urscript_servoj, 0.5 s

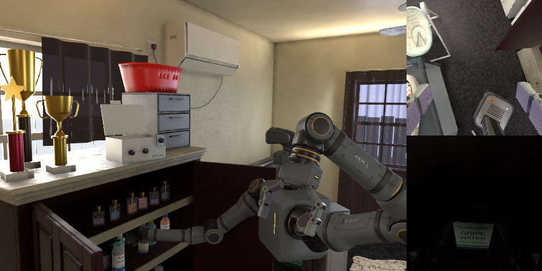R joints 38 17 52 -44 -45 65, 724 -534 60, 60 -72 -36, -77 -64 1, 65. L joints 48 121 107 114 -108 -142, 304 463 500, 39 20 -90, 48 -88 2, 106. Torso joints 885. Camera 604 1057 762, -20 -97 -11, -98 20 1
servoj([0.6654, 0.3007, 0.9134, -0.7716, -0.7875, 1.1270]) # right
rq_move(100) # right
servoj([0.8436, 2.1082, 1.8610, 1.9982, -1.8899, -2.4761]) # left
rq_move(0) # left
set_torso([0.885])

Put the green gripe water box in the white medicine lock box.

servoj([0.6711, 0.3034, 0.9022, -0.7699, -0.7783, 1.1244]) # right
rq_move(160) # right
servoj([0.8428, 2.1087, 1.8607, 1.9985, -1.8896, -2.4764]) # left
